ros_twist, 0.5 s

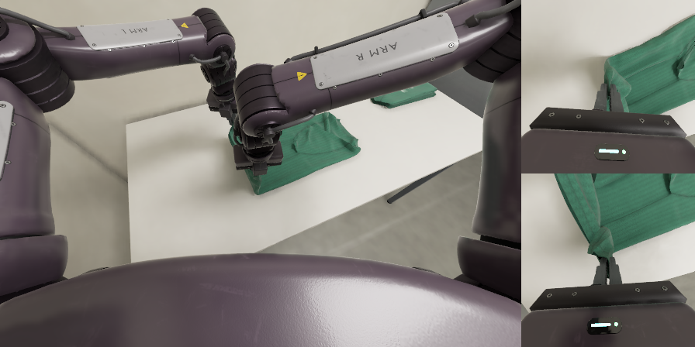R 408 10 164, 21 3 -98, 15 -99 0, 4. L 609 95 164, 20 -3 -98, -14 -99 0, 5. Base. Head 0 58. Camera 126 0 600, 53 0 -85, 0 -100 0

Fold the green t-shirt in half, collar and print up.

right_twist: {linear: {x: 0.015, y: -0.033, z: 0.028}, angular: {x: 0.00, y: 0.00, z: 0.00}}
right_gripper: {position: 0.004}
left_twist: {linear: {x: 0.014, y: -0.033, z: 0.029}, angular: {x: 0.00, y: 0.00, z: 0.00}}
left_gripper: {position: 0.002}
cmd_vel: {linear: {x: 0.000, y: 0.000}, angular: {z: 0.000}}
head: {pan: 0.00, tilt: 0.00}
